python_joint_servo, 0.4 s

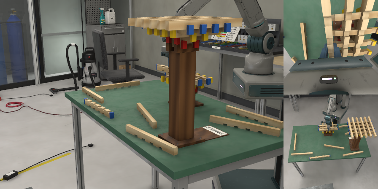R joints -42 30 -25 104 16 49 66, 515 199 967, 0 0 -100, -83 -56 0, 17. Torso joints 529. Base. Camera 537 1863 1293, 8 -96 -26, -100 -8 -1
arm.servo_j([-0.740, 0.522, -0.428, 1.822, 0.282, 0.855, 1.159])
arm.gripper.move(0.017)
torso.move(0.529)
base.move(0.000, 0.000, 0.000)

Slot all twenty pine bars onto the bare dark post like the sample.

arm.servo_j([-0.719, 0.530, -0.421, 1.859, 0.295, 0.809, 1.130])
arm.gripper.move(0.000)
